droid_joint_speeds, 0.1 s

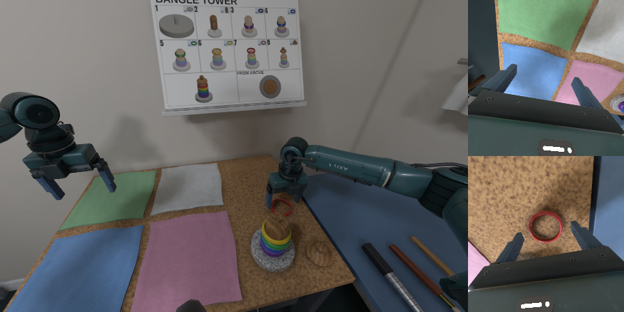R joints 70 51 -79 96 -103 86 -136, 476 -265 834, 0 0 -100, 1 -100 0, 94. L joints 94 51 -86 90 92 -97 39, 502 284 981, 0 0 -100, 0 -100 0, 110. Torso joints 362. Base. Head -12 35. Camera 116 -18 1307, 80 -17 -57, -21 -98 0

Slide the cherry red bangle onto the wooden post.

[-0.04, -0.01, -0.02, -0.03, -0.03, -0.05, -0.01, 0.14, 0.00, 0.00, 0.00, 0.00, 0.00, 0.00, 0.00, 0.00, 0.000, 0.000, 0.000, 0.00, 0.00, 0.00]
